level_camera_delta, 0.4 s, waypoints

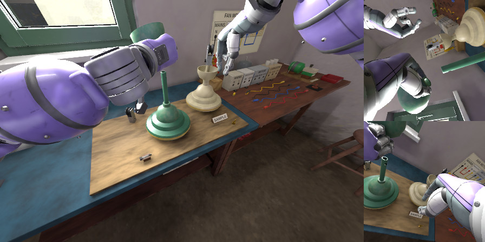R 126 128 381, 0 100 0, -26 0 97, 9, tips 15 30 124, 15 64 125, 6 44 74, -10 40 66. L -77 94 408, -40 12 91, -89 19 -42, 13, tips 15 -27 124, 15 -66 125, 6 -45 64, -10 -42 56. Base. Camera 421, 0 67 74, 100 0 0

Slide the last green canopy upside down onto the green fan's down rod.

R500500500500500500501t500499501i500501500m500500500r500500500 L520535498521476539487t501486496i502514496m500500500r500500500 B500500500
